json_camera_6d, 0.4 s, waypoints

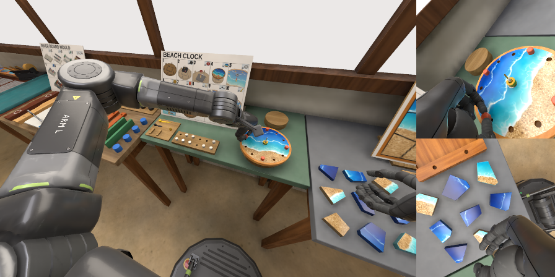R 405 105 344, -2 -19 98, 9 98 19, 20, tips 15 30 125, 21 65 125, 4 65 125, -13 65 121, -27 67 109. L 146 -5 546, 10 63 77, -76 55 -36, 2, tips 18 -34 106, 18 -58 108, 6 -44 64, -10 -42 57, -22 -41 52. Base. Camera 1254, -7 -65 -75
{"right": {"position": [0.405, 0.105, 0.344], "rotation": [0.996, -0.094, -0.002, 0.093, 0.977, 0.191], "gripper": 0.020, "thumb": [0.015, 0.030, 0.125], "index": [0.021, 0.065, 0.125], "middle": [0.004, 0.065, 0.125], "ring": [-0.013, 0.065, 0.121], "little": [-0.027, 0.067, 0.109]}, "left": {"position": [0.146, -0.005, 0.546], "rotation": [0.649, 0.547, -0.529, -0.755, 0.550, -0.357], "gripper": 0.002, "thumb": [0.018, -0.034, 0.106], "index": [0.018, -0.058, 0.108], "middle": [0.006, -0.044, 0.064], "ring": [-0.010, -0.042, 0.057], "little": [-0.022, -0.041, 0.052]}, "base": [0.000, 0.000, 0.000]}

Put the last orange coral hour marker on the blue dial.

{"right": {"position": [0.406, 0.105, 0.344], "rotation": [0.996, -0.094, -0.002, 0.093, 0.977, 0.191], "gripper": 0.021, "thumb": [0.015, 0.029, 0.125], "index": [0.021, 0.065, 0.125], "middle": [0.005, 0.065, 0.125], "ring": [-0.013, 0.065, 0.121], "little": [-0.027, 0.067, 0.109]}, "left": {"position": [0.145, -0.002, 0.551], "rotation": [0.655, 0.543, -0.525, -0.749, 0.554, -0.362], "gripper": 0.000, "thumb": [0.018, -0.037, 0.104], "index": [0.018, -0.055, 0.106], "middle": [0.006, -0.044, 0.065], "ring": [-0.010, -0.042, 0.057], "little": [-0.021, -0.041, 0.052]}, "base": [0.000, 0.000, 0.000]}
